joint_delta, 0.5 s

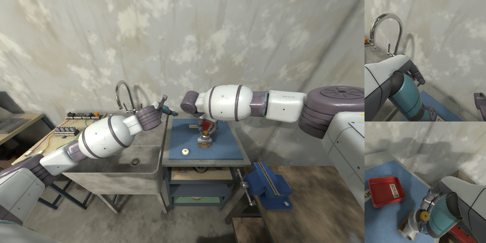R joints 106 15 -105 88 -111 103 -39, 731 3 140, -1 2 -100, 38 -92 -2, 30, tips 21 33 153, 33 83 154, 9 83 155. L joints 53 52 -43 125 10 -77 131, 736 225 252, 68 -46 -57, -56 -83 0, 44, tips 22 -14 153, 22 -101 154, 8 -54 93. Torso joints 527. Camera 163 19 654, 76 18 -62, 23 -97 0

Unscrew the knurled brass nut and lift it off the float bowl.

R524402428249867558914500t500500500i500500500m500500500 L500500500500501501500501t500500500i500500500m500499501
